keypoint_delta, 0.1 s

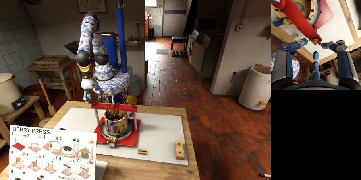R -267 498 728, 0 100 0, -98 0 -21, 42, tips 0 -34 146, 16 18 143, -25 14 146. Base. Camera 1545, -2 52 86, 100 3 0

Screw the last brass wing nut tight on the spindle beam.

R472483507505500500496500499t500501500i499503499m499500500
